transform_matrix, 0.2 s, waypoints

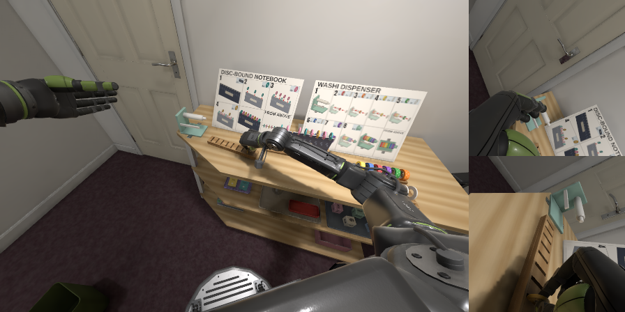R 592 -208 40, 41 -20 -89, 67 72 15, 0, tips 15 39 124, 16 53 125, 6 44 71, -10 40 63, -21 39 57. L 522 171 389, 39 -90 -20, -83 -43 35, 96, tips 15 12 123, 21 -106 124, 4 -106 125, -13 -107 122, -28 -104 102. Base. Camera 100 -19 545, 67 -17 -73, -24 -97 0
right matrix: -0.613 0.674 0.411 0.592 0.663 0.722 -0.195 -0.208 -0.429 0.153 -0.890 0.040; gripper: 0.000; thumb: 0.015 0.039 0.124; index: 0.016 0.053 0.125; middle: 0.006 0.044 0.071; ring: -0.010 0.040 0.063; little: -0.021 0.039 0.057
left matrix: 0.398 -0.832 0.387 0.522 -0.033 -0.435 -0.900 0.171 0.917 0.345 -0.200 0.389; gripper: 0.096; thumb: 0.015 0.012 0.123; index: 0.021 -0.106 0.124; middle: 0.004 -0.106 0.125; ring: -0.013 -0.107 0.122; little: -0.028 -0.104 0.102
base: 0.000 0.000 0.000

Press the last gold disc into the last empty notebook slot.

right matrix: -0.613 0.674 0.411 0.592 0.663 0.722 -0.195 -0.209 -0.429 0.153 -0.890 0.049; thumb: 0.018 0.063 0.113; index: 0.021 0.030 0.114; middle: 0.006 0.044 0.069; ring: -0.010 0.040 0.060; little: -0.020 0.039 0.055
left matrix: 0.396 -0.832 0.388 0.522 -0.033 -0.435 -0.900 0.171 0.917 0.344 -0.200 0.389
